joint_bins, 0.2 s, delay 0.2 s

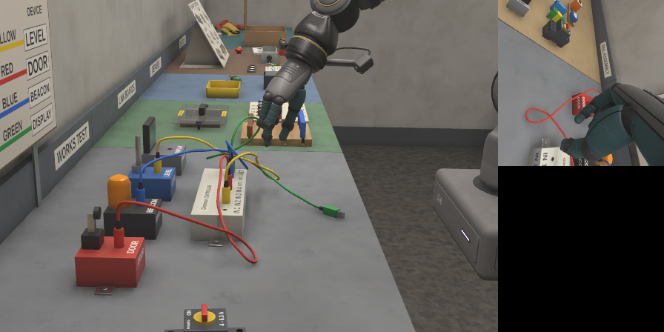R joints 50 1 50 122 41 32 -87, 460 65 1042, 16 -15 -98, 61 79 -2, 15, tips 13 20 105, 13 58 105, 5 36 62. Torso joints 588. Base. Camera 474 1023 1290, 3 -96 -29, -100 -3 1

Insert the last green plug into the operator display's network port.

128 151 120 119 126 156 143 46 128 128 128 128 128 128 128 128 128 128 128 128 128
